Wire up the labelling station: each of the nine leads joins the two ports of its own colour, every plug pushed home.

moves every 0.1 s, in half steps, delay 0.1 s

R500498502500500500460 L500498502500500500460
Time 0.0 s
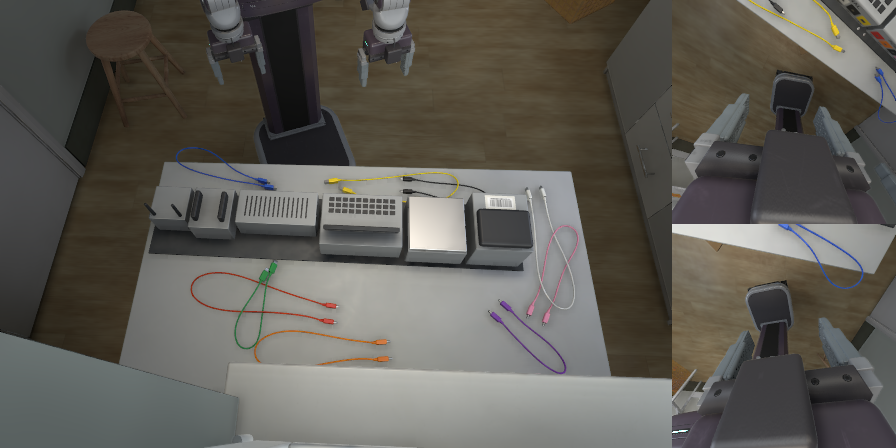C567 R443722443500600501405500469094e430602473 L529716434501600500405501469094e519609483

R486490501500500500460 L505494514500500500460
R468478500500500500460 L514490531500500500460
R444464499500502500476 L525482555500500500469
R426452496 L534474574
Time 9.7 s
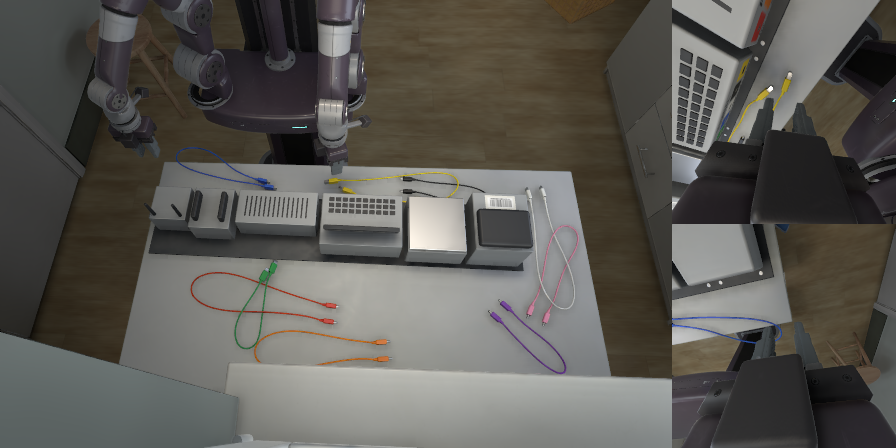C567 R376760411500600500400500506030e405656454 L497766402501600500478500597030e504655447

L476504499500524502500
L486502501500514502500
hold
hold
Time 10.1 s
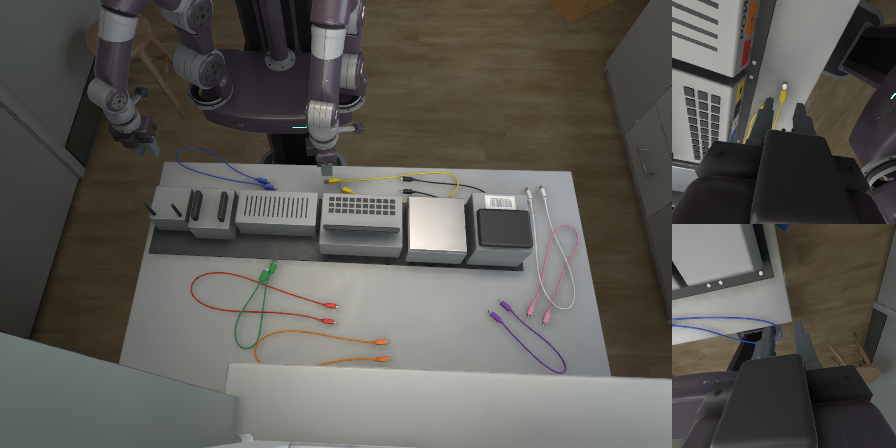C567 R376760411500600500400500506030e405656454 L493766402500600500489500599030e503656446

L502500500500500500500
hold
L500502500500500500494
L500518502
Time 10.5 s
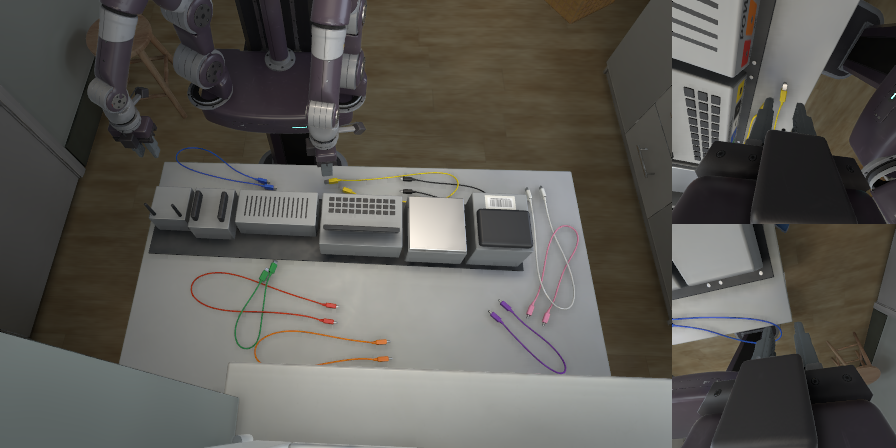C567 R376760411500600500400500506030e405656454 L493766402500600500489500599030e503656446

L498538502500498500500
L498554500500496500500
L498562500
L500556502
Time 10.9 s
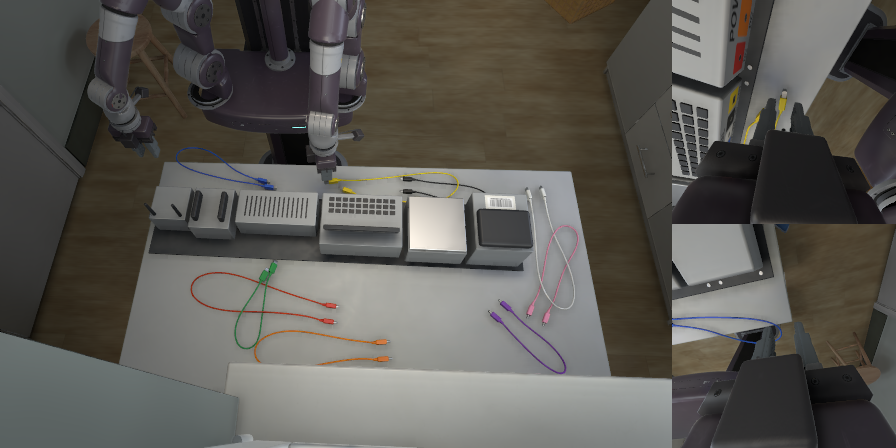C567 R376760411500600500400500506030e405656454 L493778402500600501488499599024e500660436

L500542502498498500500
L500534500
L500528500
L502516502
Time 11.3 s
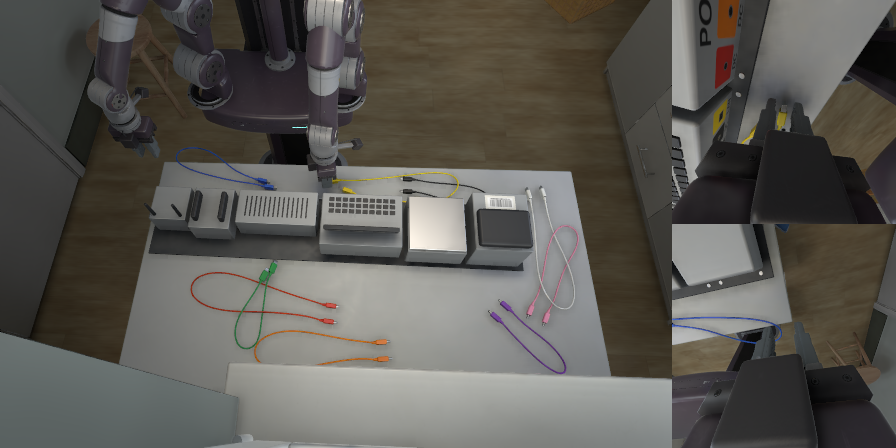C567 R376760411500600500400500506030e405656454 L493786402500600500487500599024e499664428

hold
L500500502
hold
L500500500500500500476
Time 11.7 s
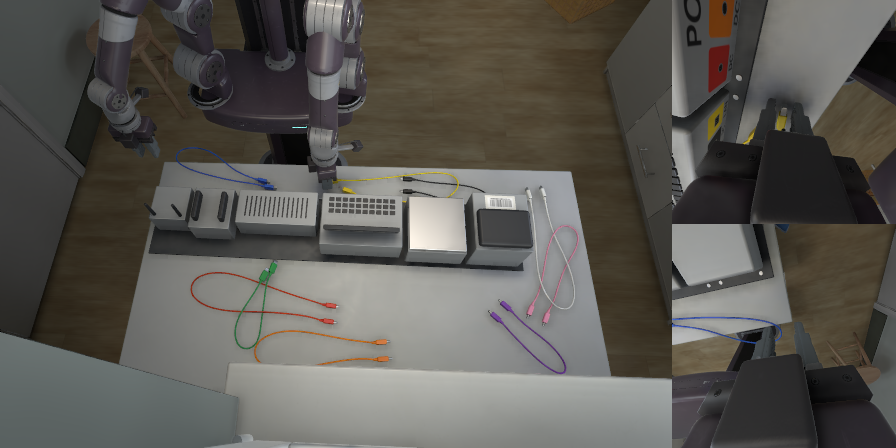C567 R376760411500600500400500506030e405656454 L493787402500600500487500599024e499664427

hold
hold
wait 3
L500478502
L496456502500496502500
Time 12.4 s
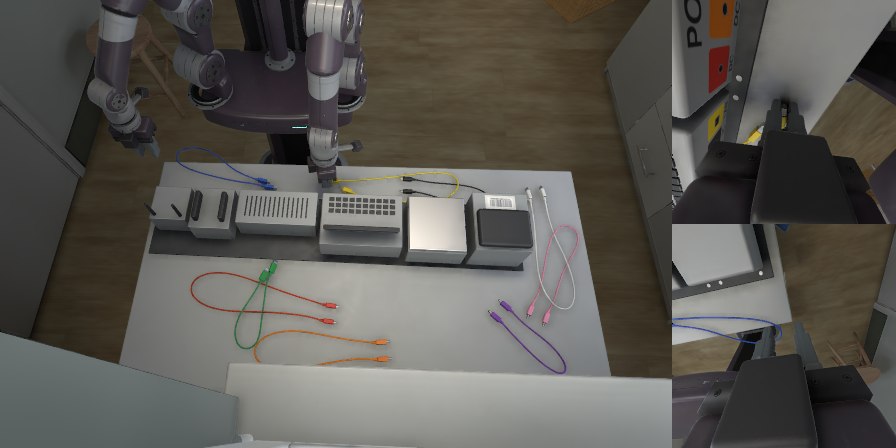C567 R376760411500600500400500506030e405656454 L493786402500600500487500599011e499663429

L488448501498486510500
L482448499497476518500
L478448497497470520500
L474448495499468522500
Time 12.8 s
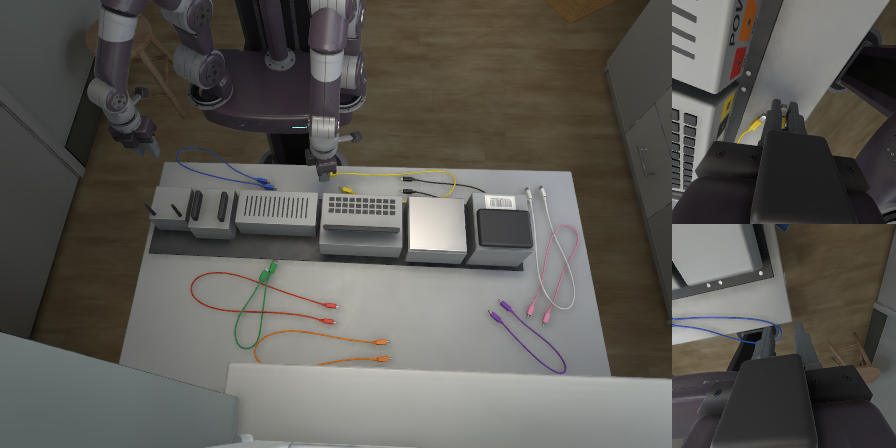C567 R376760411500600500400500506030e405656454 L490777402493600498477500597011e501659438

L471452489499470522500
R504498500 L469454483499470522500
R522494491498498494500 L467460476501470522500
R543488480495496486500 L464464468503470524500
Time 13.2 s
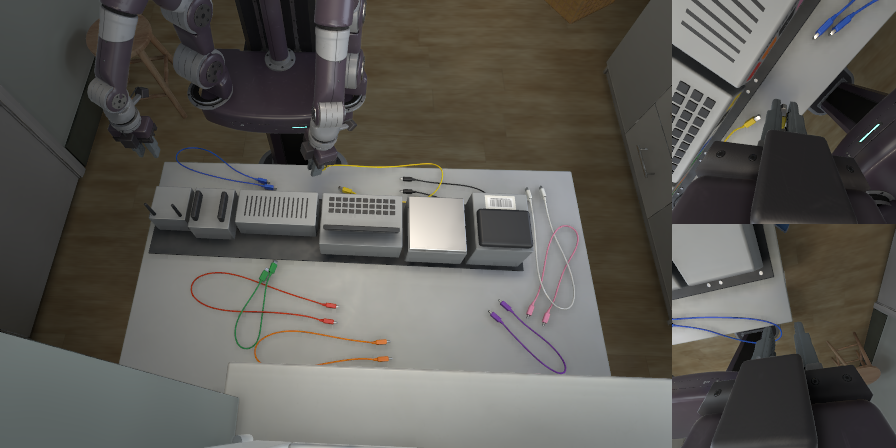C567 R377760411501600500400501506030e405656454 L483765399477597493453495588011e504656448

R569480469491496478500 L462470464505470524500
R588474460489496473500 L462476460505470524500
R598470455487494471500 L464478458505472526500
R602468453483492469500 L464480458505472526500
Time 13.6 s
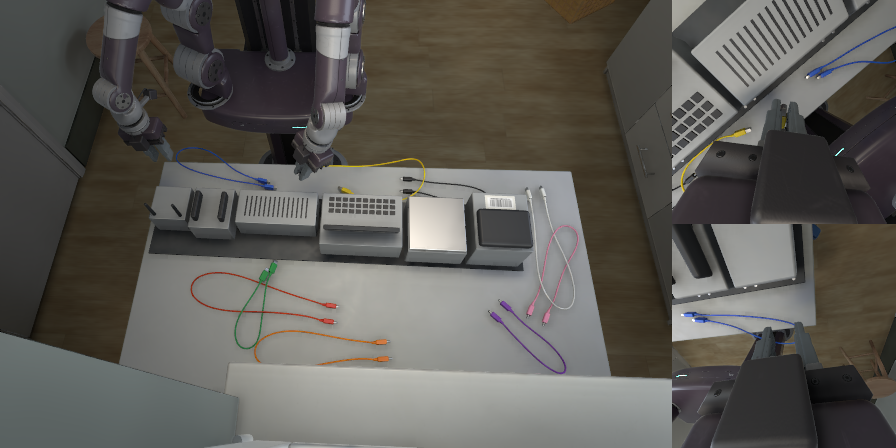C567 R392756404516598494401517502030e407655455 L475759391463592490436482575011e504656445

R602468453478492467500 L464480458505472524500
R602468451476492467500 L464480460507472526500
R602466451478492467500 L464478460509474526500
R602464453482494465500 L466478458511474525500
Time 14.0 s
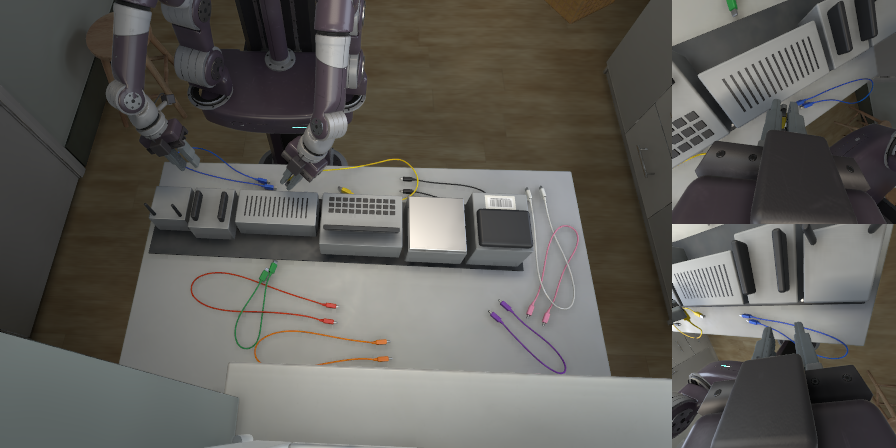C567 R414749393538591482407537493030e409655456 L467755382449585486427466559011e503658439

R602464455484494465500 L466480456511474525500
R602466455484492465516 L464480458511474527500
R600476457486492467500 L464478458513476527500
R592486460489494471500 L466478460513478527500
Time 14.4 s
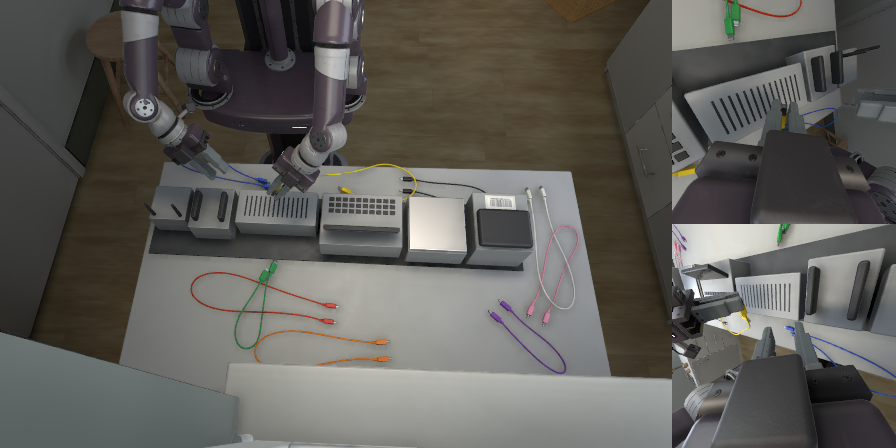C567 R435743384559577476419557484046e409656451 L459751373437576482425447541011e502660433

R571502471493498478500 L470482465513480523500
R545514484497498486500 L479486475509486518500
R522510495498500492500 L487492489504492510500
R508502502498500496500 L496498498
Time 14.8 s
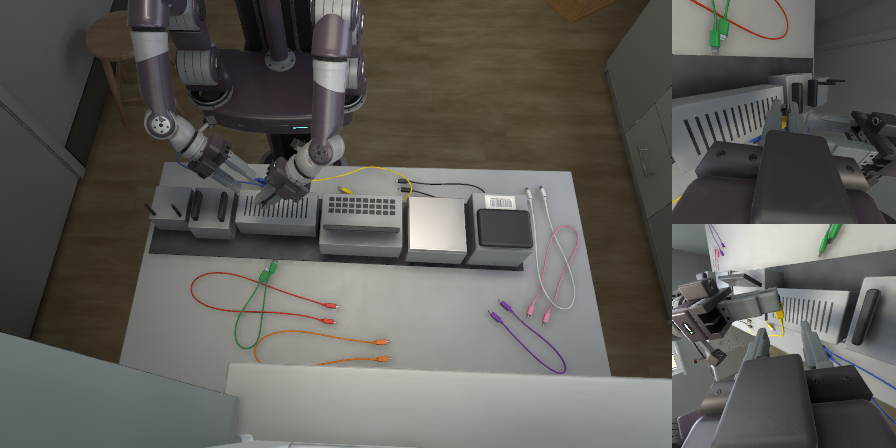C567 R448744378569568475428566480046e410659444 L454747366429567480430434527011e502662428

hold
R500498502
hold
hold
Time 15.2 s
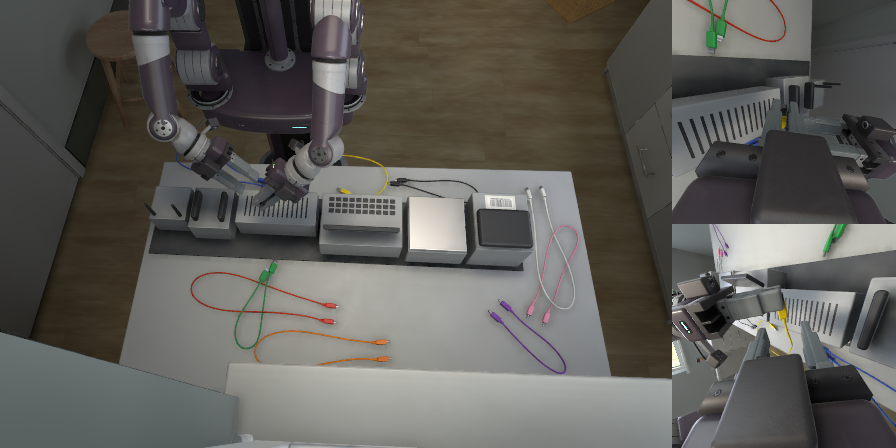C567 R449744378570567474428567480046e410659444 L453747366428567480430433526011e502662428

R500498502
hold
hold
hold
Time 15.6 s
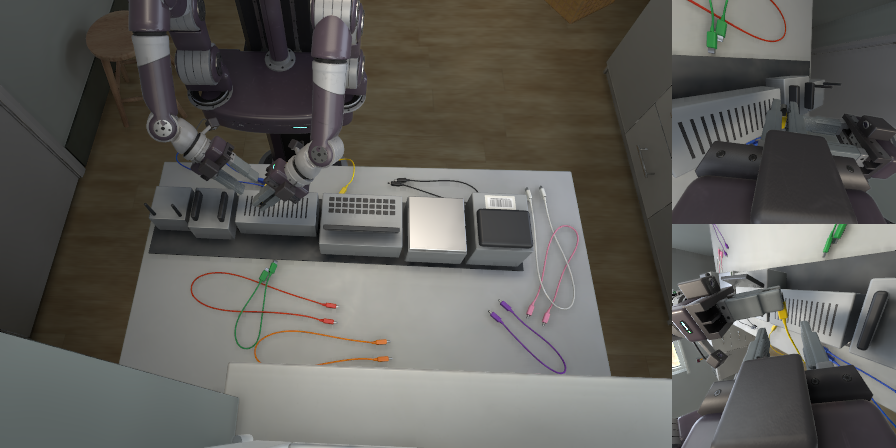C567 R449744378570567474428567480046e410659444 L453747366428567480430433526011e502662428

R500498502
hold
hold
hold
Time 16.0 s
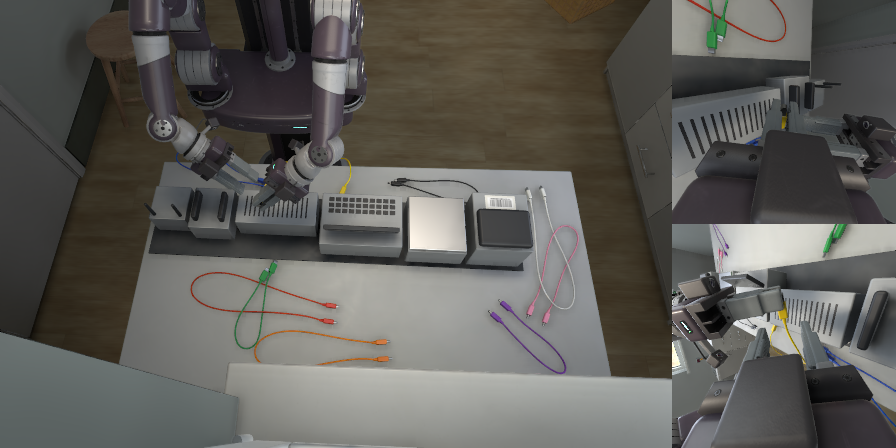C567 R449744378570567474428567480046e410659444 L453747366428567480430433526011e502662428

R512508493496496500484
R521518487494494502500e505506472
R523520485494496502500e507506470
R521516485496496502500e507508476
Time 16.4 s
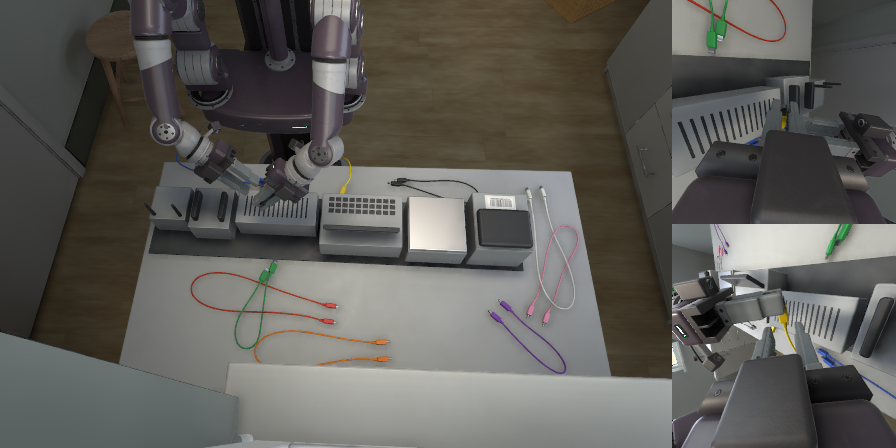C567 R452747376570567474428565476030e411660440 L453747366428567480430433526011e502661428

R518514489498498500500e505510480
R514510491e505508484
R508504496e504504492
Re502500498
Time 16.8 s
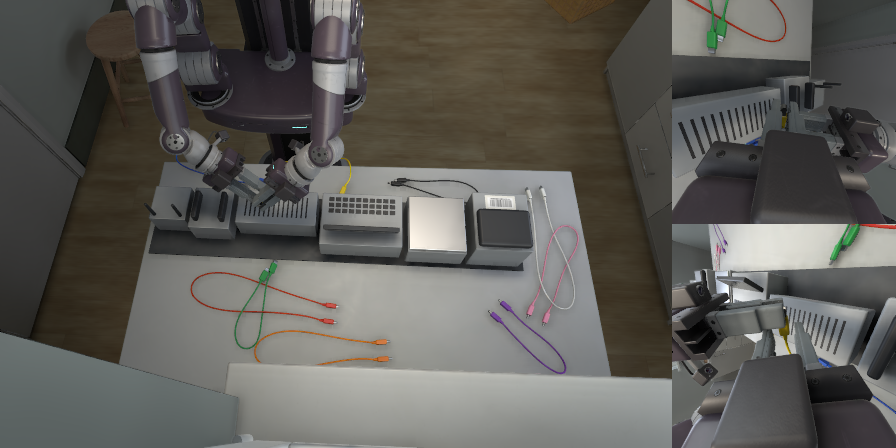C567 R455750373570567474428565474030e412661436 L453747366428567480430433526011e502661428

hold
hold
L500498502
R500498502500500500470
hold
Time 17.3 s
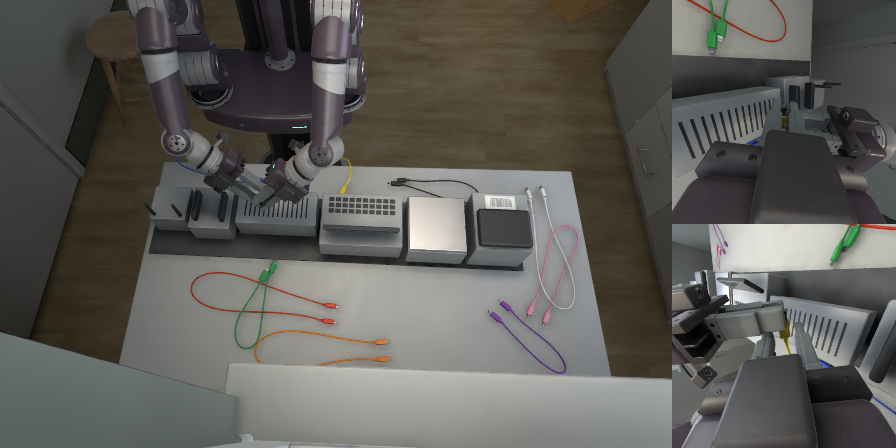C567 R455750373570567474428565474025e412661436 L453747366428567480430433526011e502661428

hold
hold
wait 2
L500500502500500500514
hold
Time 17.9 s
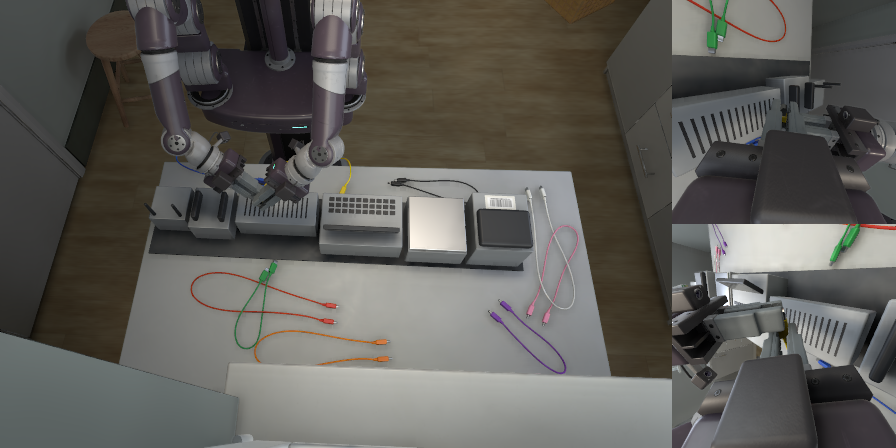C567 R455750373570567474428565475014e412661436 L453747366428567480430433526011e502661428

hold
hold
L506490504
L520476505
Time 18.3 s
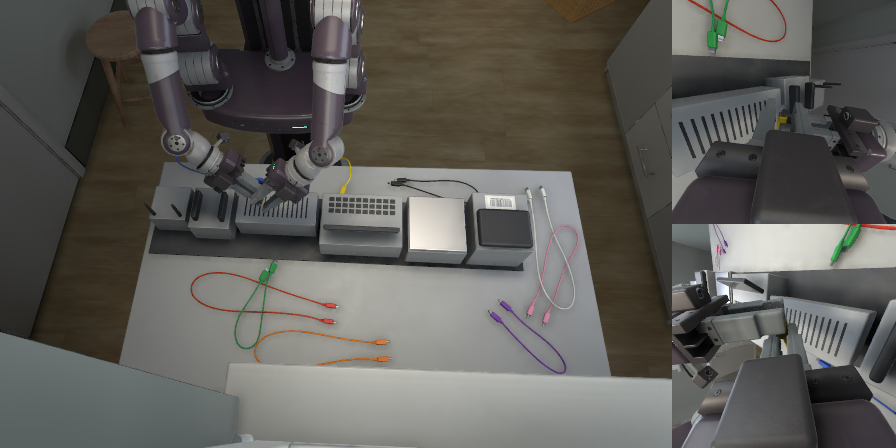C567 R455750373570567474428565474013e412661436 L454747366428567480430433526025e502661428

L534464506494500502500
L542454508486500507500
R492500510500500504500 L541456510480500507500
R479504521504502510500 L530464509480500507500
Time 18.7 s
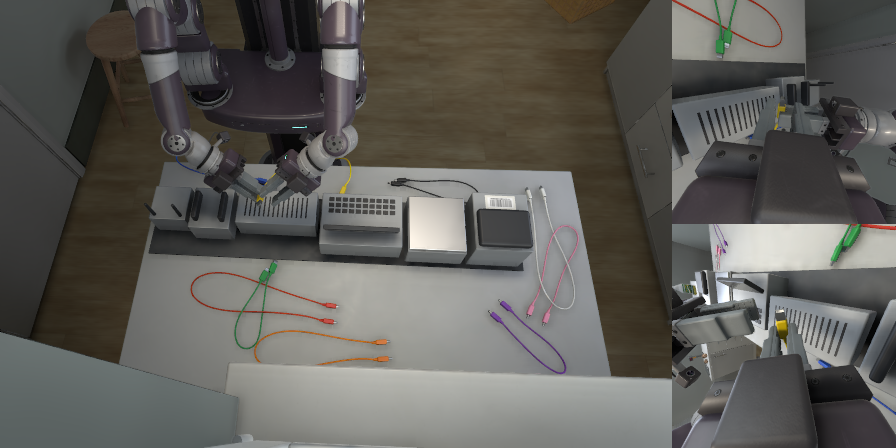C567 R455750374569568474428564474013e412661437 L462738367426562474433433531025e505658436

R460510536509504516500 L518478505486500505500
R442516551513506523500
R433518559517506529500
R427518564517506531500 L498498502
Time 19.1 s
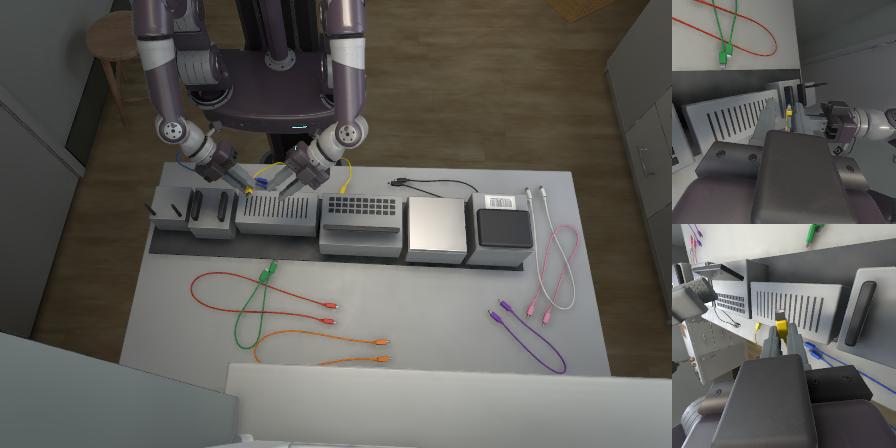C567 R446753382559577477419556481013e411659442 L465736368425559470434434535025e506658439

R423522564518508533500 L500498502
R421524562518508533500e497482530 Le500502500
R419528558518508533500
R416532550518508533500
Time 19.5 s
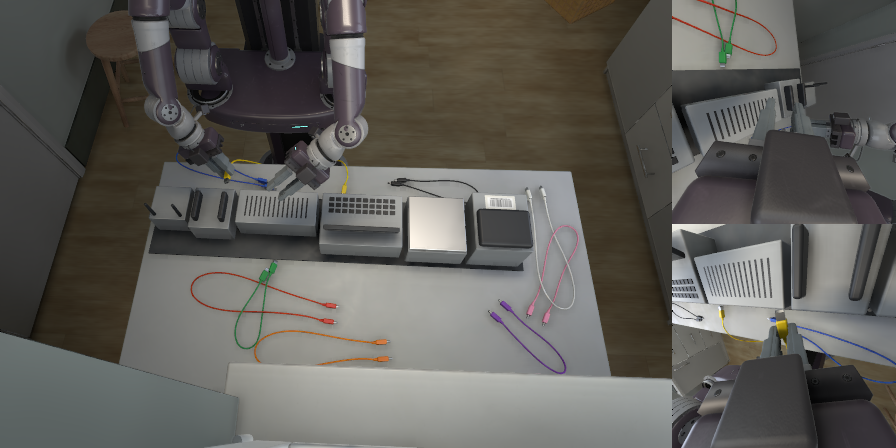C567 R429757395539591485408539492013e410655451 L465735368425559470434434535025e506658439

R412536542518508535500
R412538534516510535500
R413542526514510535500
R419544520514508533500
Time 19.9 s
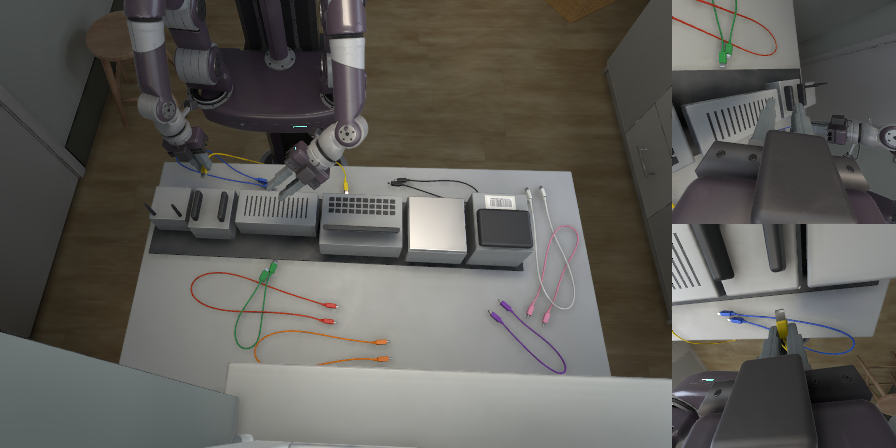C567 R409766404513599495401513502013e408655449 L465735368425559470434434535025e506658439

R434544511509506526500
R456544500505504516500
R478542491502502508500
R489538484
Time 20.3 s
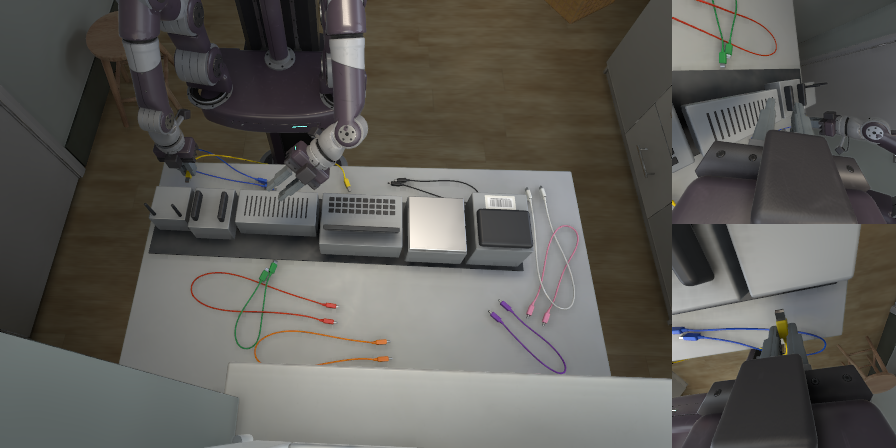C567 R399774405501600500400501505013e406657441 L465735368425559470434434535025e506658439

R495526488
R500510496
hold
R500498502
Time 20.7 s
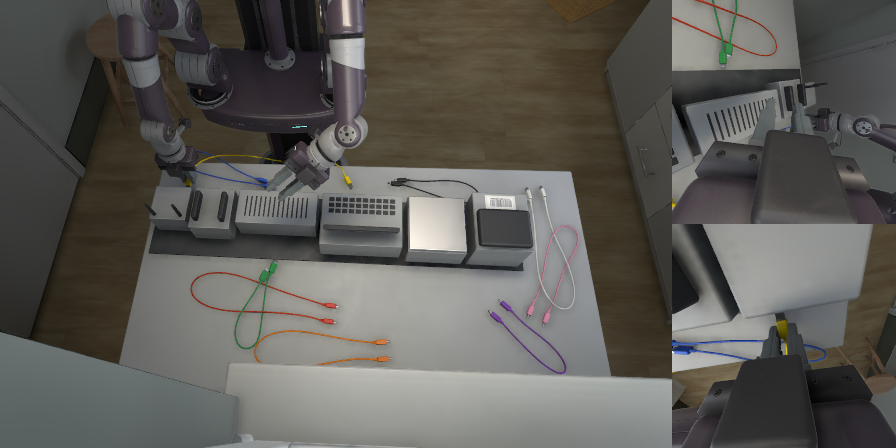C567 R398779402500600500400500505013e405660434 L465736367425559470434434535025e506658439

hold
hold
hold
hold
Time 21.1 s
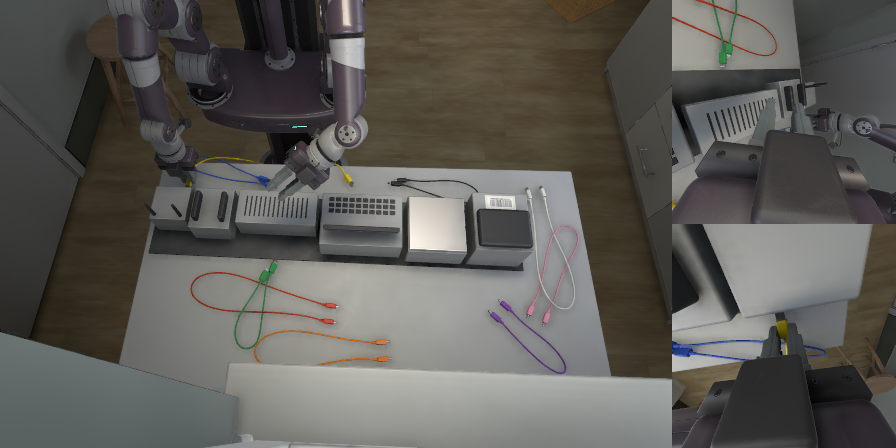C567 R398779402501600500400501505013e405660434 L465736368425559470434434535025e506658439

hold
hold
hold
hold
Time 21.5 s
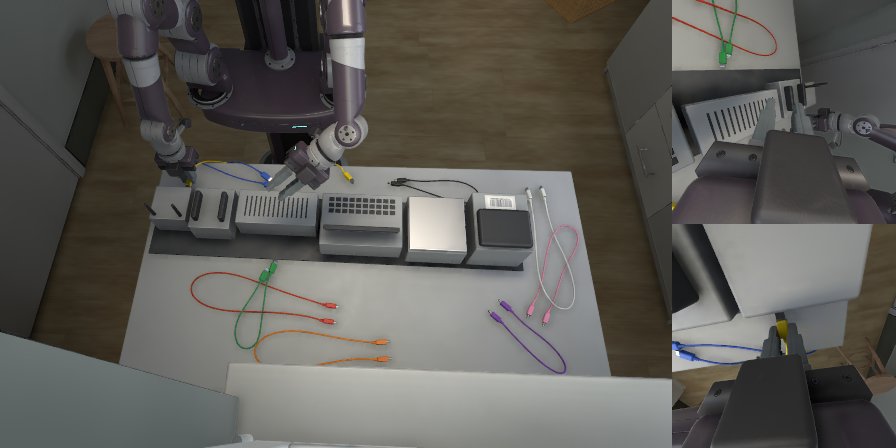C567 R398779402501600500400501505013e405660434 L465735368425559470434434535025e506658439

R500498494e504510508 Le500510508
R499498486
R499498484
R499498486
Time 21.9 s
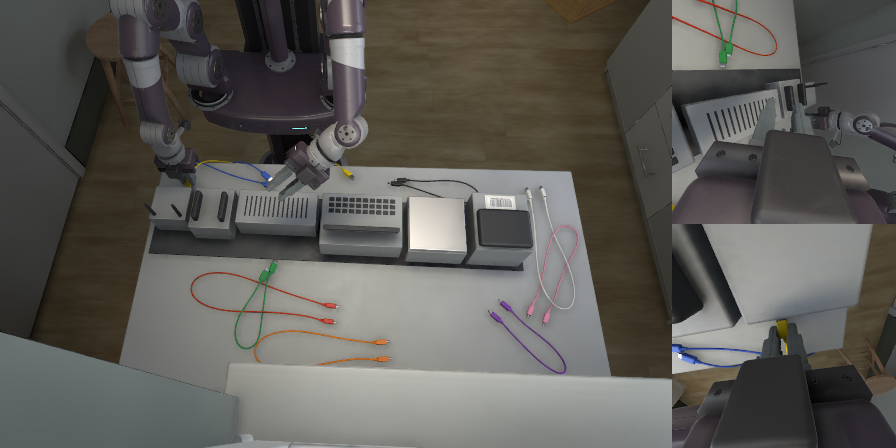C567 R398779400500600500400500505013e405661434 L465735368425559470434434535025e506659440

R499500486
R499498486
R499498484
R499498482
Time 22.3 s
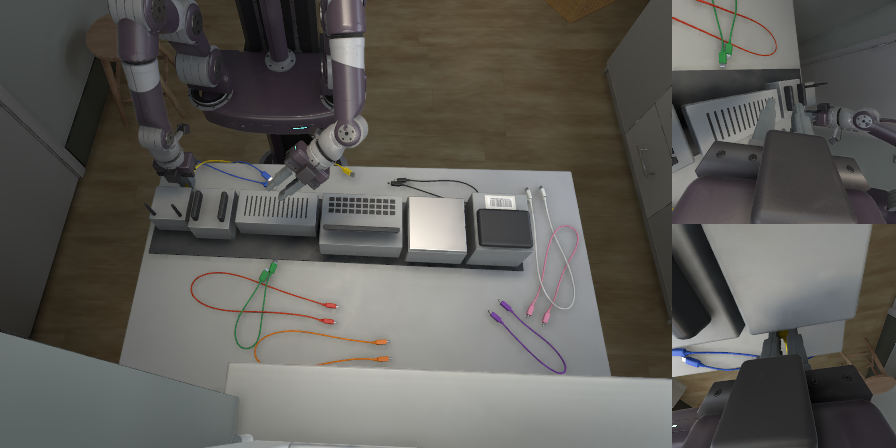C567 R398779398501600501400501505013e405662433 L465735368425559470434434535025e506659440

R499498484
R499498486496500502500
hold
hold
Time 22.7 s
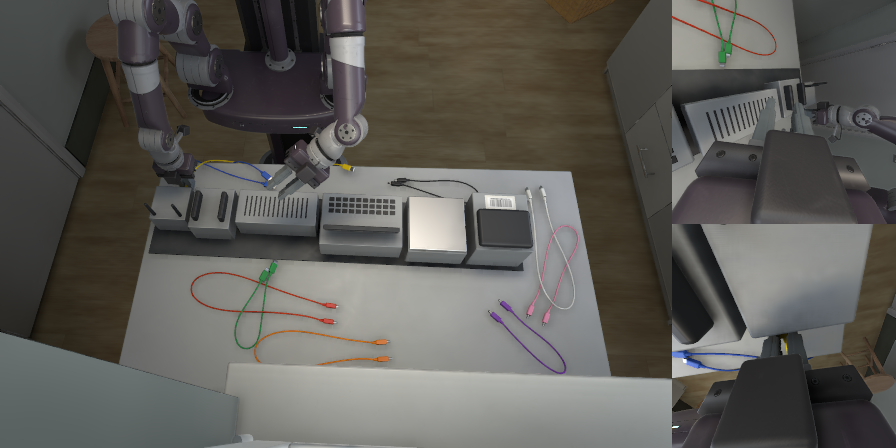C567 R398779397500600502400500506013e405662432 L465735368425559470434434535025e506659440

hold
hold
hold
hold
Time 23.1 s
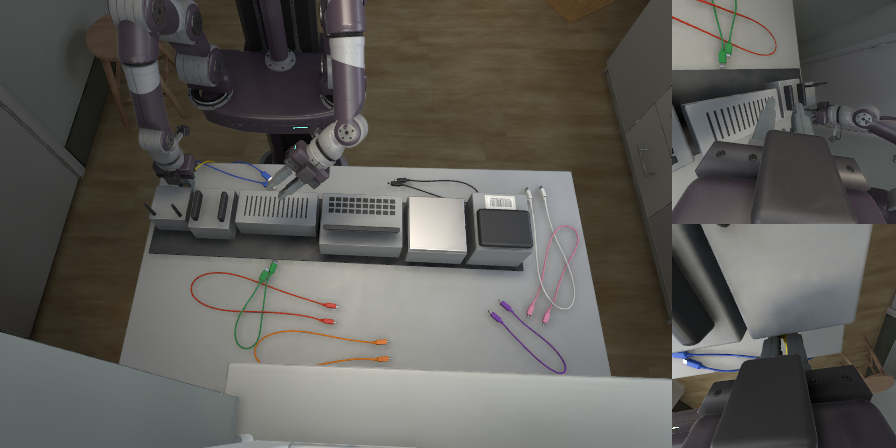C567 R398779397500600501400500506013e405662431 L465735368425559470434434535025e506659440

hold
R500498490
R499498488
R499498486
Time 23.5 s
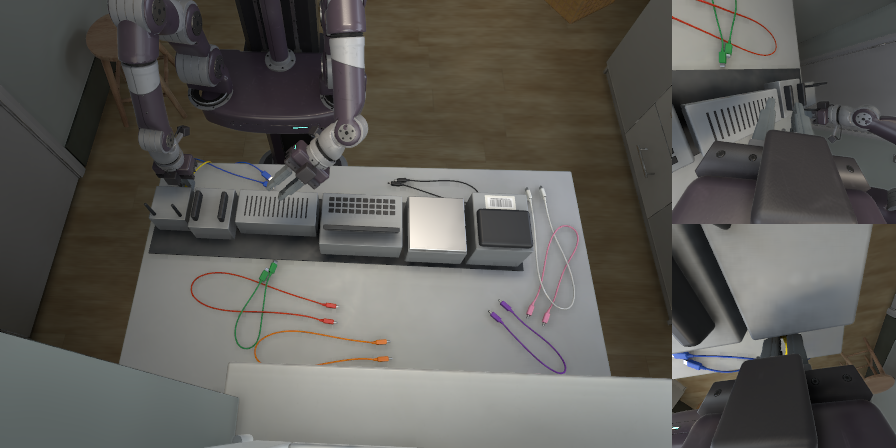C567 R398779397500600501400500506013e405662431 L465735368425559470434434535025e506659440

R499498484
R499498484
hold
hold
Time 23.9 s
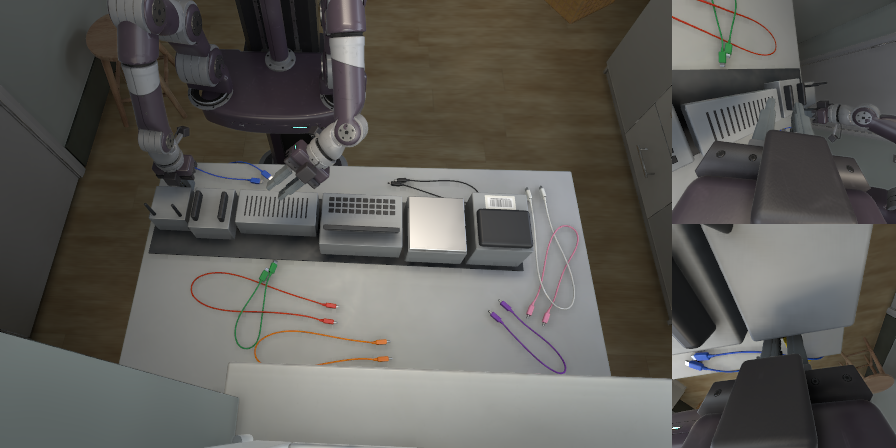C567 R398779396500600502400500505013e405663431 L465735368425559470434434535025e506659440

hold
hold
hold
hold
